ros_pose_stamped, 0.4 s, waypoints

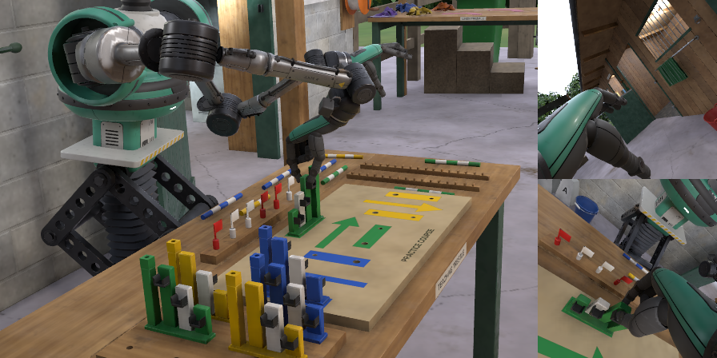R 448 -163 918, -4 1 -100, -97 25 4, 2, tips 16 35 124, 17 60 125, 6 45 63, -10 43 56, -22 41 51. L 571 396 1028, 63 43 -65, -53 -37 -76, 96, tips 15 12 123, 21 -106 124, 4 -106 125, -13 -107 122, -28 -104 102. Base. Camera 757 -1503 1345, -26 92 -30, 96 26 -6
right_pose: {position: {x: 0.4480, y: -0.1629, z: 0.9178}, orientation: {x: 0.612, y: -0.791, z: -0.017, w: 0.011}}
right_gripper: {position: 0.0020}
right_thumb: {thumb_x: 0.0164, thumb_y: 0.0354, thumb_z: 0.1240}
right_index: {index_x: 0.0167, index_y: 0.0595, index_z: 0.1253}
right_middle: {middle_x: 0.0062, middle_y: 0.0453, middle_z: 0.0627}
right_ring: {ring_x: -0.0100, ring_y: 0.0428, ring_z: 0.0558}
right_little: {little_x: -0.0219, little_y: 0.0415, little_z: 0.0507}
left_pose: {position: {x: 0.5714, y: 0.3964, z: 1.0280}, orientation: {x: -0.805, y: 0.419, z: -0.198, w: 0.371}}
left_gripper: {position: 0.0960}
left_thumb: {thumb_x: 0.0150, thumb_y: 0.0120, thumb_z: 0.1231}
left_index: {index_x: 0.0211, index_y: -0.1057, index_z: 0.1242}
left_middle: {middle_x: 0.0040, middle_y: -0.1063, middle_z: 0.1253}
left_ring: {ring_x: -0.0125, ring_y: -0.1069, ring_z: 0.1216}
left_little: {little_x: -0.0281, little_y: -0.1044, little_z: 0.1022}
base: {forward: 0.0000, left: 0.0000, turn_left: 0.000}

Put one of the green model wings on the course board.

right_pose: {position: {x: 0.4483, y: -0.1629, z: 0.9244}, orientation: {x: 0.612, y: -0.791, z: -0.017, w: 0.011}}
right_gripper: {position: 0.0076}
right_thumb: {thumb_x: 0.0164, thumb_y: 0.0300, thumb_z: 0.1240}
right_index: {index_x: 0.0166, index_y: 0.0647, index_z: 0.1254}
right_middle: {middle_x: 0.0062, middle_y: 0.0443, middle_z: 0.0642}
right_ring: {ring_x: -0.0100, ring_y: 0.0429, ring_z: 0.0573}
right_little: {little_x: -0.0217, little_y: 0.0410, little_z: 0.0521}
left_pose: {position: {x: 0.5715, y: 0.3964, z: 1.0279}, orientation: {x: -0.805, y: 0.419, z: -0.197, w: 0.371}}
left_middle: {middle_x: 0.0040, middle_y: -0.1062, middle_z: 0.1253}
base: {forward: 0.0001, left: 0.0001, turn_left: 0.000}
